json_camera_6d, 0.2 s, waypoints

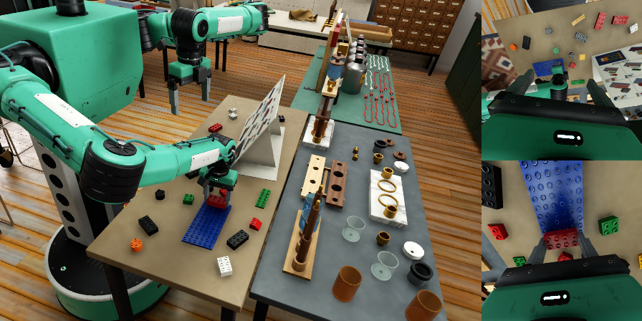R -77 128 1022, -8 80 60, -96 -22 17, 62. L -141 -162 882, -8 80 59, 60 -43 67, 110. Base. Camera 1475, 8 -80 -59
{"right": {"position": [-0.077, 0.128, 1.022], "rotation": [-0.272, 0.562, -0.781, -0.959, -0.223, 0.174], "gripper": 0.062}, "left": {"position": [-0.141, -0.162, 0.882], "rotation": [-0.795, -0.409, 0.448, 0.601, -0.433, 0.672], "gripper": 0.110}, "base": [0.000, 0.000, 0.000]}

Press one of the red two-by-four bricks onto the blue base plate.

{"right": {"position": [-0.081, 0.133, 1.024], "rotation": [-0.269, 0.564, -0.781, -0.960, -0.219, 0.172], "gripper": 0.053}, "left": {"position": [-0.141, -0.162, 0.881], "rotation": [-0.802, -0.409, 0.435, 0.591, -0.439, 0.677], "gripper": 0.110}, "base": [0.000, -0.001, 0.000]}
